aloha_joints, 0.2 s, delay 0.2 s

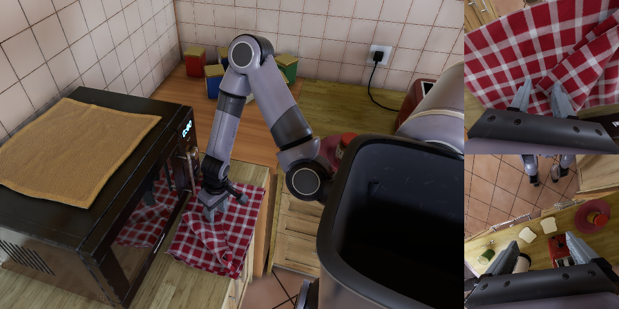R joints 154 20 -121 83 -32 98 -130, 374 -124 401, 0 0 -100, 0 100 0, 94. L joints 149 37 99 138 -86 -26 -103, 49 501 24, 0 5 -100, -95 30 1, 42. Torso joints 420. Camera -461 181 844, 64 33 -69, 44 -90 -2
[2.597, 0.653, 1.720, 2.403, -1.499, -0.449, -1.804, 0.44, 2.688, 0.342, -2.110, 1.447, -0.565, 1.710, -2.266, 1.00, 0.420]

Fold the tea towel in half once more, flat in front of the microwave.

[2.590, 0.679, 1.739, 2.395, -1.447, -0.439, -1.842, 0.41, 2.688, 0.340, -2.110, 1.446, -0.565, 1.710, -2.265, 1.00, 0.420]
